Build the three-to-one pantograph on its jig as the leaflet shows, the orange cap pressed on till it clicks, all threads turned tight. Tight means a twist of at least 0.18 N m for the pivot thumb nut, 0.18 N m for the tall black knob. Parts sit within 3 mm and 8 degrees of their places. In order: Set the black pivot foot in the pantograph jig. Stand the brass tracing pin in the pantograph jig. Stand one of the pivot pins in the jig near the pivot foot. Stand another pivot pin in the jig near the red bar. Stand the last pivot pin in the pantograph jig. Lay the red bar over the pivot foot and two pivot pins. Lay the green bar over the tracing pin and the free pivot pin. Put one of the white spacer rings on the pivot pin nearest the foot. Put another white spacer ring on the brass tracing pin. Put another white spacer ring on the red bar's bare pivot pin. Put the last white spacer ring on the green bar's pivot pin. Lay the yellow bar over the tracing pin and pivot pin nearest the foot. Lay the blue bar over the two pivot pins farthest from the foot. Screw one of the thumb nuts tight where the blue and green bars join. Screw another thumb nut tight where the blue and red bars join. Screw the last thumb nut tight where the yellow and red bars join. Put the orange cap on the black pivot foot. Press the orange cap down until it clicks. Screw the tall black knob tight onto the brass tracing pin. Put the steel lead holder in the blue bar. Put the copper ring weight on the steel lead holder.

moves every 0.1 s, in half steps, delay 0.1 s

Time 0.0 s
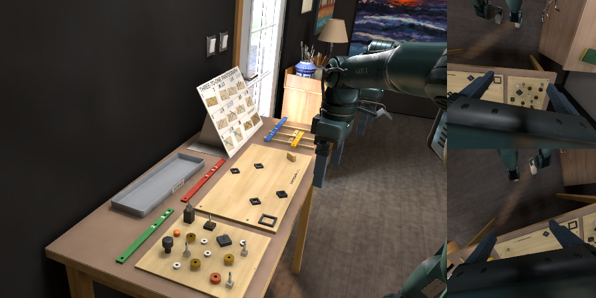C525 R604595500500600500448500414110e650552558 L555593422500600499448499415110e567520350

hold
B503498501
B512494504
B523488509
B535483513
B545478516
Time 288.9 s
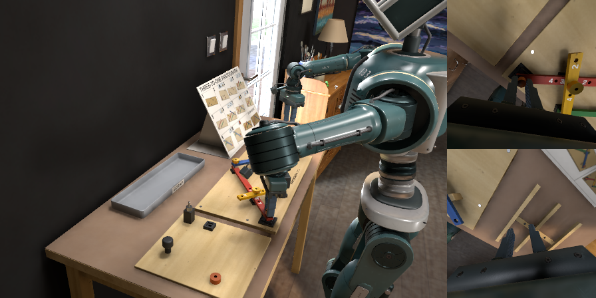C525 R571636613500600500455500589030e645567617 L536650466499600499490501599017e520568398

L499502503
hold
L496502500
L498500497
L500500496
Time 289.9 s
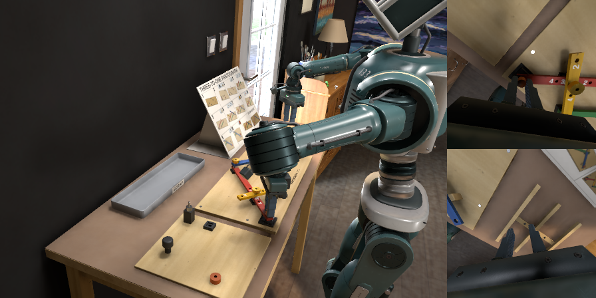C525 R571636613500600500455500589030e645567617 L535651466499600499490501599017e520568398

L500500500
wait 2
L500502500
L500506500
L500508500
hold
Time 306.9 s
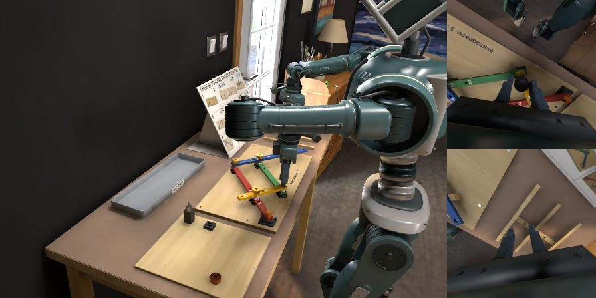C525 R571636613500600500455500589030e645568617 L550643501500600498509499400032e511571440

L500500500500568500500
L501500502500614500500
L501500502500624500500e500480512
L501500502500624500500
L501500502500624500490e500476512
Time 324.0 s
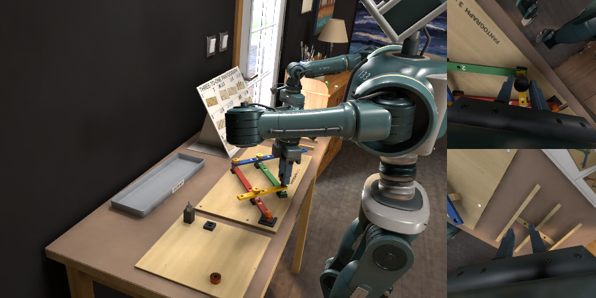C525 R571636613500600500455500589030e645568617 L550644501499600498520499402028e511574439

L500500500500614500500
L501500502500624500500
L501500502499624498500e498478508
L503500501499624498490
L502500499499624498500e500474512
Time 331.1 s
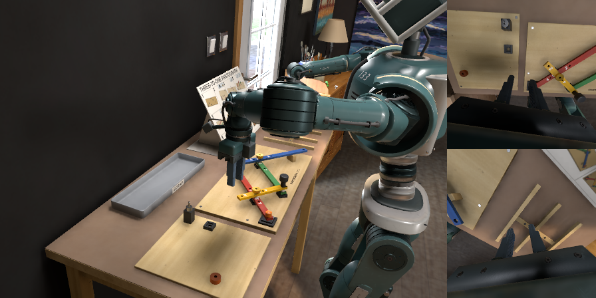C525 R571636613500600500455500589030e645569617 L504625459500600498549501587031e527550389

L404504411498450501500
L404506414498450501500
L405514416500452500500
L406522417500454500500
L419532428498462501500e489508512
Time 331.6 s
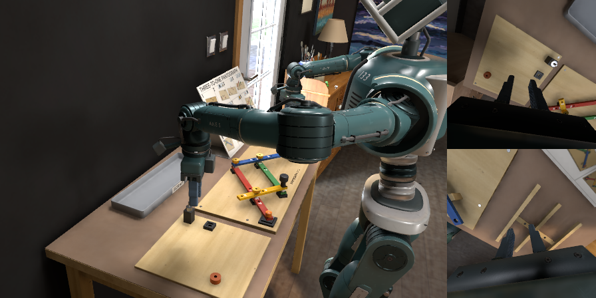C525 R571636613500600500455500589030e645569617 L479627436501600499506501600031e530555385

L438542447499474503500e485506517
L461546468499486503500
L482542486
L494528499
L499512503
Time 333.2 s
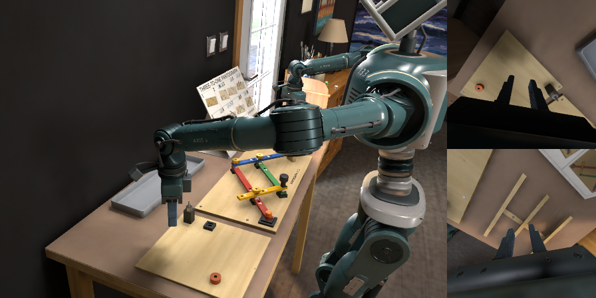C525 R576636627500600500455500589030e650569631 L472638440501600498489502599031e531558402

B504464499
B504465499
B503468499
B503471499
B503476499
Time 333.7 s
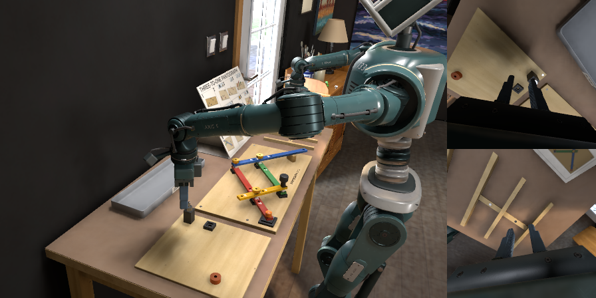C525 R581636644500600500455500589030e655569648 L477638458501600498490502599031e536558419

B502481499
B501488500
B501494500
hold
hold
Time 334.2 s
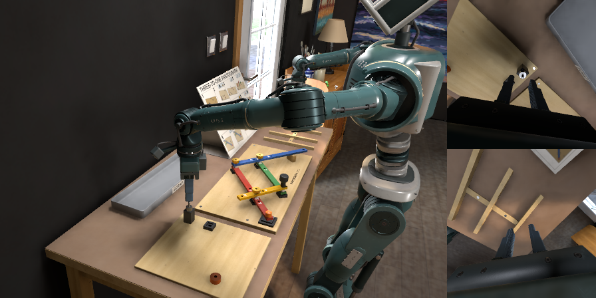C525 R583636650500600500455500590030e657569654 L478638464501600498490502599031e537558425

hold
hold
hold
hold
L502514503
L504526507e497518502
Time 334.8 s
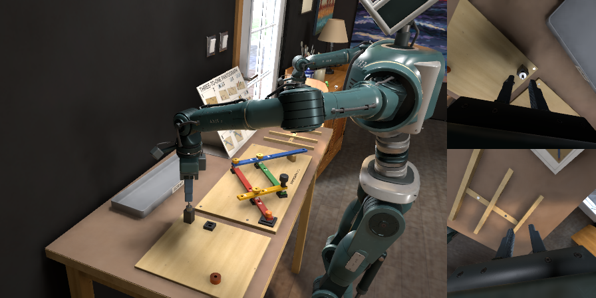C525 R583636650500600500455500590030e657569654 L478638464501600498490502599031e537558425

L504538507e497524502
L502542503
L500536500
L500526500501500502469
L500514500
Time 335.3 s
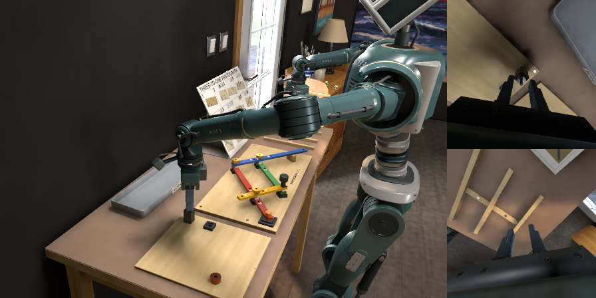C525 R583636650500600500455500590030e657569654 L479647465501600498490502599031e536563427

hold
L500500500
hold
hold
L500478500
L501452502
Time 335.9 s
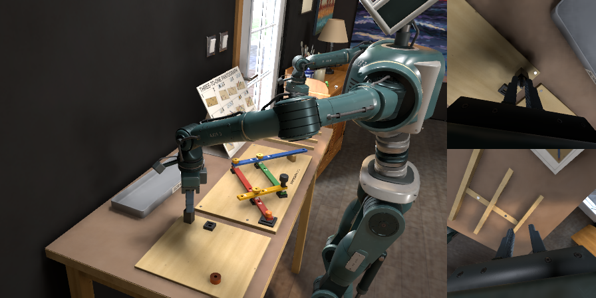C525 R583636650500600500455500590030e657569654 L479648465500600499490501599017e536562426

L503422505
L513406513e515470483
L536414539e515468486
L563432567e511476491
L579454580e503480501
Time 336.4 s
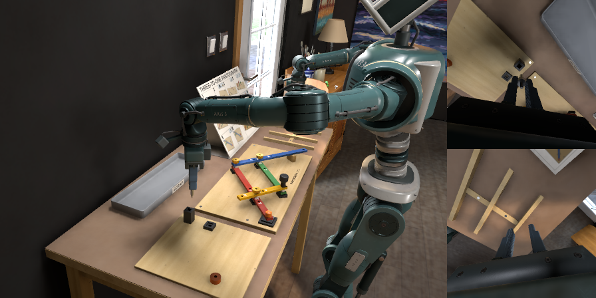C525 R583636650500600500455500590030e657569654 L484628471499600499490501599017e540556422

L585466586
L587476590
L588480591
L587484594e475478539
L588488591e471476549
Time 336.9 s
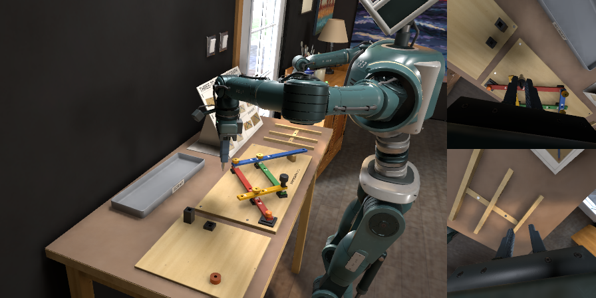C525 R583636650500600500455500590030e657569654 L506620494499600498490502599017e536551428

L587492590e469474560
L588494591
L588496591
L588498591
L588500591e472480602
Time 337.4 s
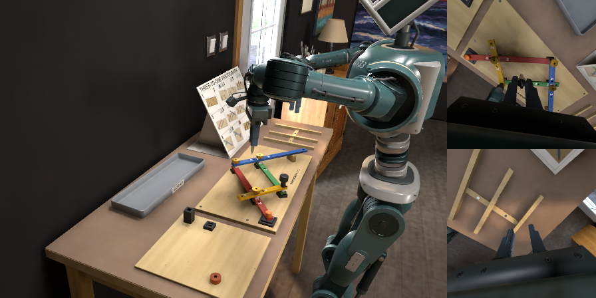C525 R583636650500600500455500590030e657569654 L527618515499600498490502599017e529546443

L586502592e479480613
L586504592e486484617
L588508591e494494622
L588510591e504496623
L587512590
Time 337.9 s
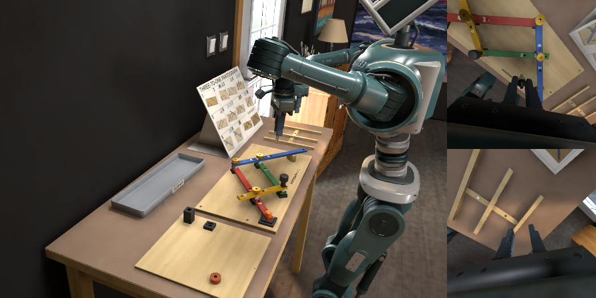C525 R583636650500600500455500590030e657569654 L552620542498600498490502599017e525542480

L587518590
L584524589
L580532587e541522614
L575542578e545526602
L554554556e534534573
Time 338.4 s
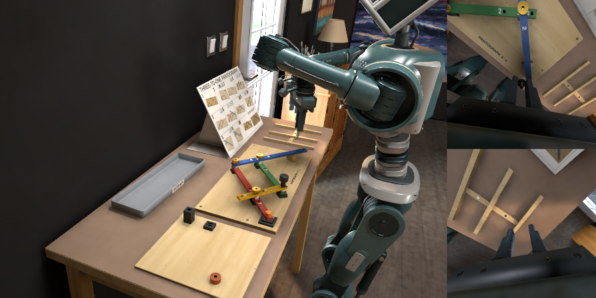C525 R583636650500600500455500590030e657569654 L574626565498600498490501599017e534547511

L530560533e523536547
L511552514
L502536503
L500518500
L497506499
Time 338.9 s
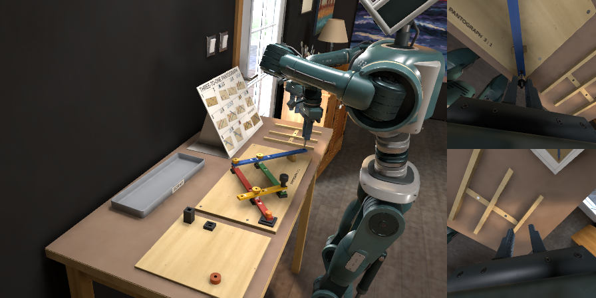C525 R583636650500600500455500590030e657569654 L580639571498600499490501599017e537554519

hold
hold
hold
L500502500
L500506500
L500510500
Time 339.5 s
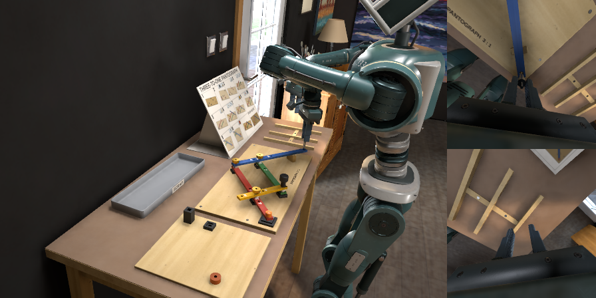C525 R583636650500600500455500590030e657569654 L580639571498600499490501599017e537554519

L500510500
L500510500
L498510501
L498512501
L500512500
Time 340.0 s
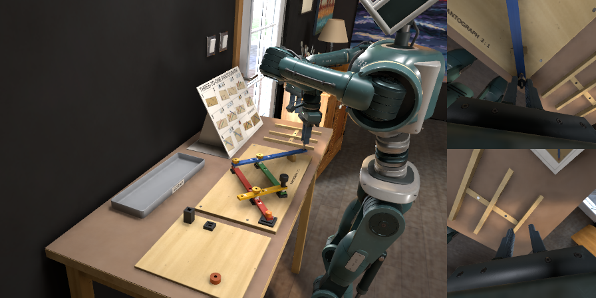C525 R583636650500600500455500590030e657569654 L580642571498600499490501599017e537556519

L502510499
L500510500
L500510500
L500510500
L500510500
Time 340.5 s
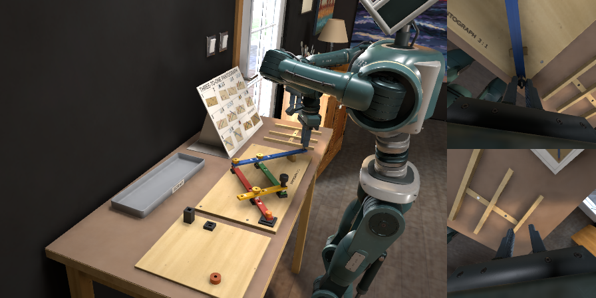C525 R583636650500600500455500590030e657569654 L580645571498600499490501599017e537558520

L500510500
L500510500
L500510500
L500512500
L500512500
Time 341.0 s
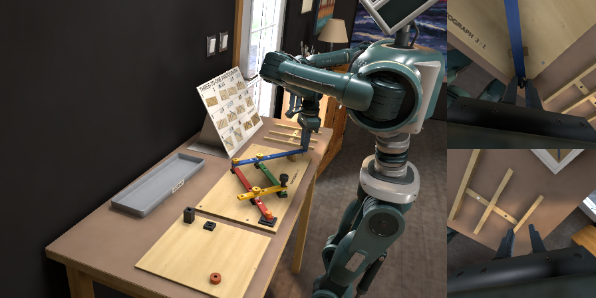C525 R583636650500600500455500590030e657569654 L580648571498600499490501600017e537560520

L500508500
L500500500
hold
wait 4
L500500500500500500511
hold
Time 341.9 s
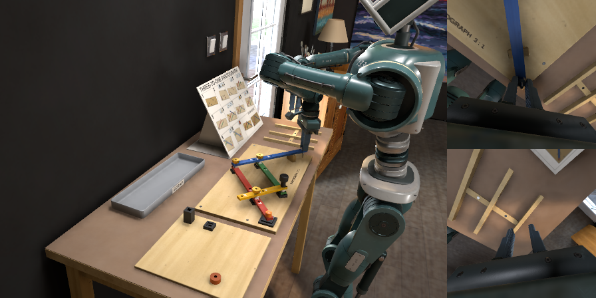C525 R583636650500600500455500590030e657569654 L580649571498600499490501600017e537560520

hold
hold
hold
L500484500
L499464498
L486446481500498500500
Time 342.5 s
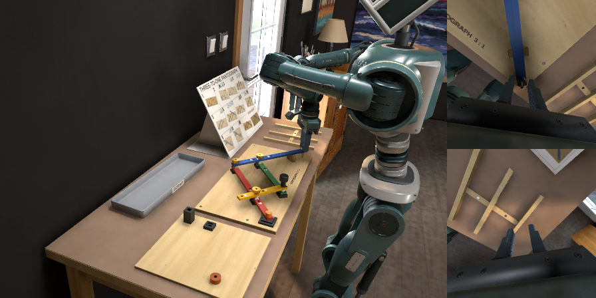C525 R583636650500600500455500590030e657569654 L580648571498600499490501600028e537560520

L467438455500496500510
L449442426500492500500
L442454404500488500500e457452397
L440468393500482500500e461458385
L441476391497478499500e468468378
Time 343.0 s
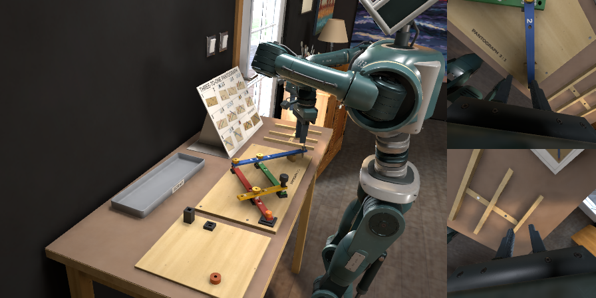C525 R583636650500600500455500590030e657569654 L571633557498600500484500599038e529549503

L441482391497474499500e475478369
L440486389500472500500e488486364
L440488389500472500500e498490355
L440492386497472499500e514496352
L440494386497472499500e529504350
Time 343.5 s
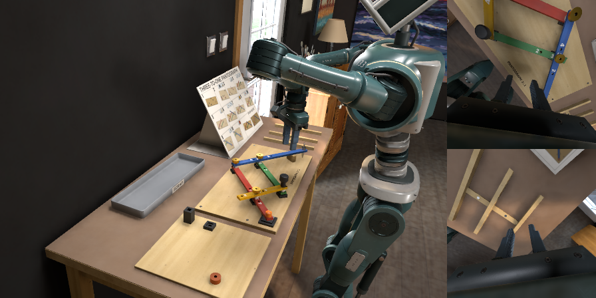C525 R583636650500600500455500590030e657569654 L554628525499600499460500592038e525543459

L440496386498472501500e544514347
L440496386498472501500
L442498385500470500500e575550356
L442500385500470500500e587568368
L441504384497472499500e592570388
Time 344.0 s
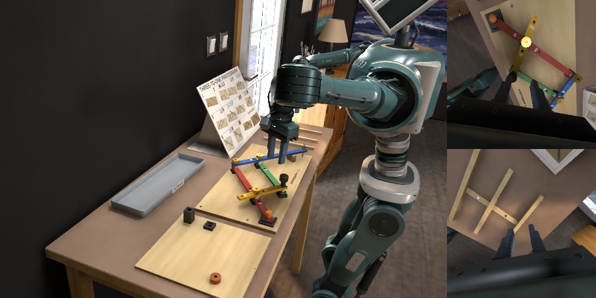C525 R583636650500600500455500590030e657569654 L539626496500600500437500578038e542553420

L439504385496472500500
L438506383498470501500
L441506384498470501500
L443508382497472499500
L441510384497472499500
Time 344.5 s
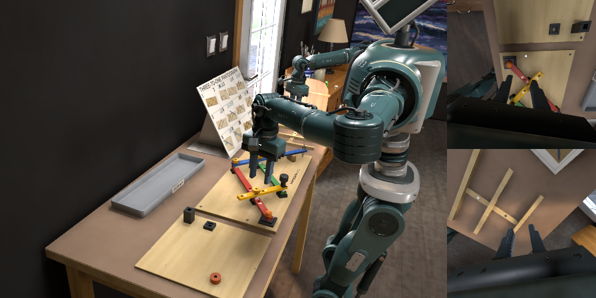C525 R583636650500600500455500590030e657568654 L526627469500600500421500561038e562564404

L442514385498472501500e551526480
L442516385498472501500e538526488
L444518384498472501500
L444522384498474501500
L445528386497476499500
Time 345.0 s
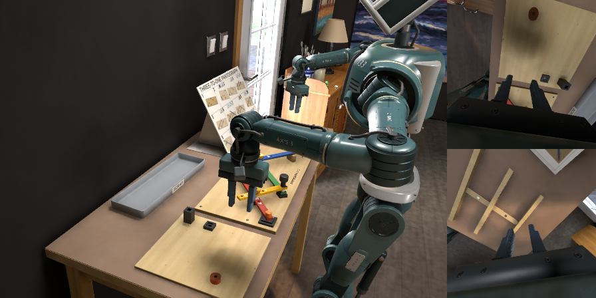C525 R583636650500600500455500590030e657568654 L511631440500600499408500540038e574571399

L447534389498482501500
L453542395498488501500
L466554420498492501500
L481564451
L492558476498498501500
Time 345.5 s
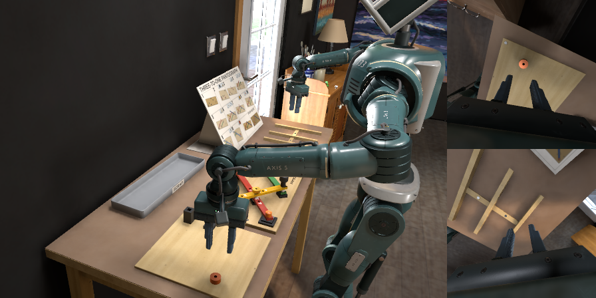C525 R583636650500600500455500590030e657568654 L499643412501600499403501525038e570568400

L496544490
L497526499
hold
hold
hold
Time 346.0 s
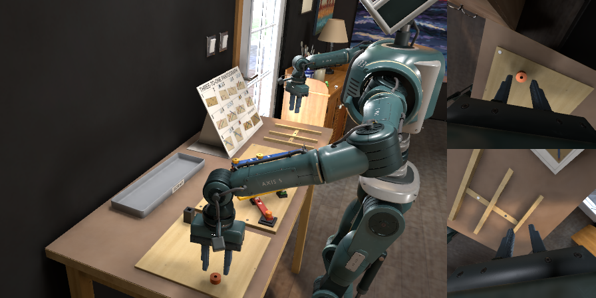C525 R583636650500600500455500590030e657568654 L499651410501600499403501524038e568567401

hold
L492494491500478500500
L481488481500452500500
L467488466500426500500
L459492453500410500500
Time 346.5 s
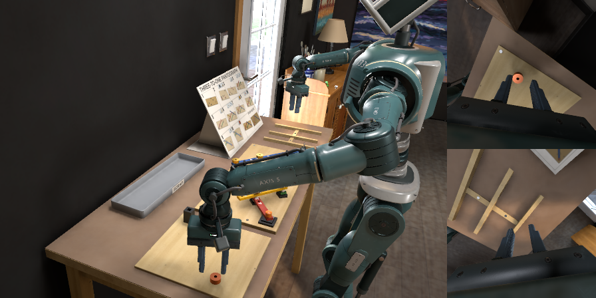C525 R583636650500600500455500590030e657568654 L496649407501600499400501502038e566567402

L449498445500404500500
Re499500498 L448502443500404500500e439502538
L455506450500410500500
L466512460500424500500
L476516477500452500500
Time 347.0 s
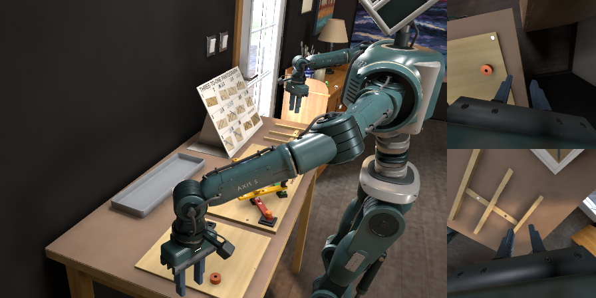C525 R583636650500600500455500590030e657568654 L483650393502600499437500422038e550567412

L489522490
L498514497498496501500
L501506497
hold
hold
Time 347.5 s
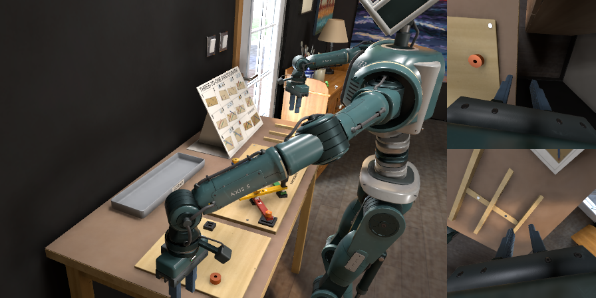C525 R583636650500600500455500590030e657568654 L482653391501600499444500417038e547569414

hold
L513490513500496500500
L528480530500490500500
L548476550500486500500
L560478566500484500500
L560488569500484500500
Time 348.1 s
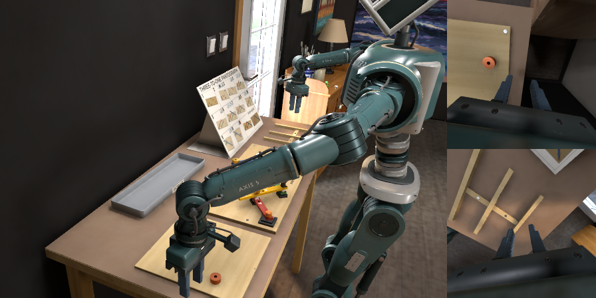C525 R583636650500600500455500590030e657568654 L489649399501600498450499413038e560566405

L553498559500484500500
L536512539502490499500
L517520520
L506516506
hold
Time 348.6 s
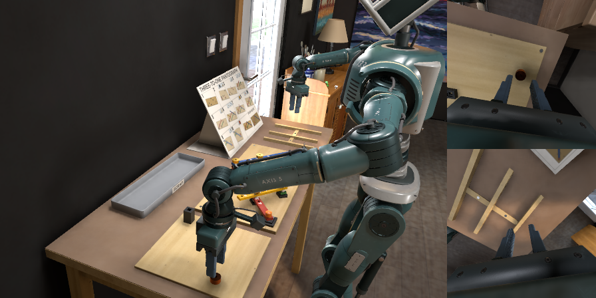C525 R583636650500600500455500590030e657568654 L498651410501600499458499409038e567567401

hold
hold
hold
L500512500
L502524499
L502530499
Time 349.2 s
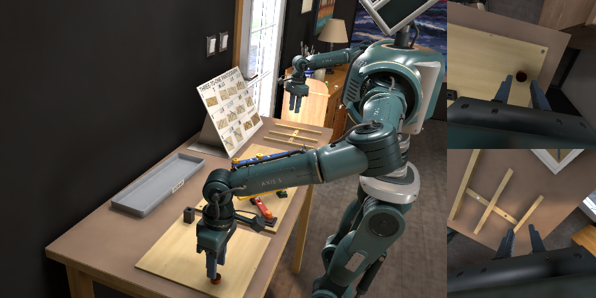C525 R583636650500600500455500590030e657568654 L499653410501600499458500409038e566567402

L500528500
L498522501
L500514500500500500462
hold
hold
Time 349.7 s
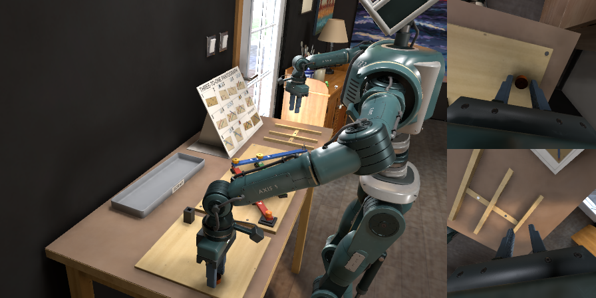C525 R583636650500600500455500590030e657568654 L499658410501600499458500409031e564567403

hold
hold
hold
L501480506
L506460517
L523450547
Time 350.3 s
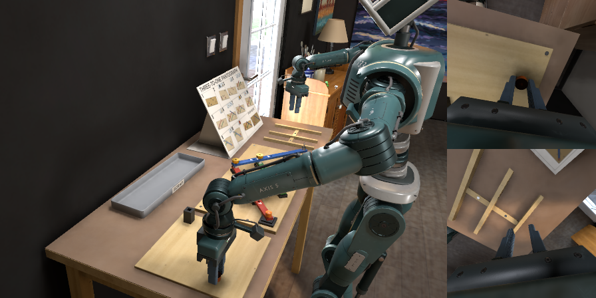C525 R583636650500600500455500590030e657568654 L499654411501600499458499409025e566567402

L536450576
L547456598
L552464609
L556472611
L557476613
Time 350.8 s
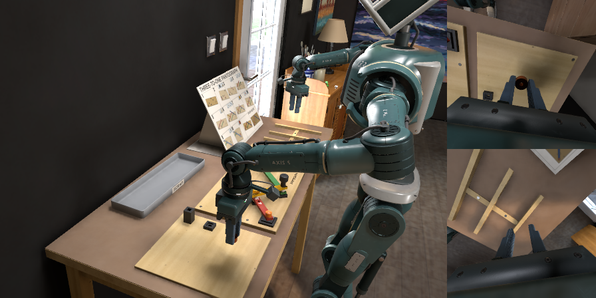C525 R583636650500600500455500590030e657568654 L511644436500600498458499409025e573567399

L558480615
L558482615
L558484615
L560486614
L558486615
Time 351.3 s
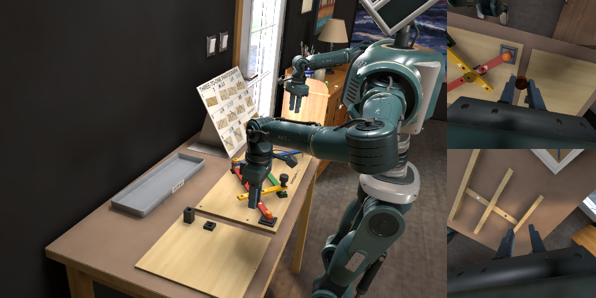C525 R583636650500600500455500590030e657568654 L527639466500600498458499409025e563566403

Re501500502 L557488613e415486553
L559490612e406482568
L557490613e401482583
L560492614e402488607
L558492615
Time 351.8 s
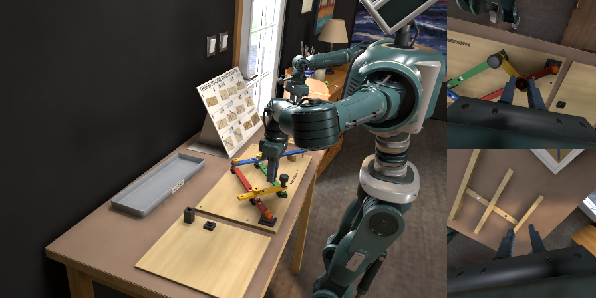C525 R583636650500600500455500590030e657568654 L542636496500600498458498409025e538562424

L558492615
L558494615
L558496615
L558496615e465502652
L558496615e481506647
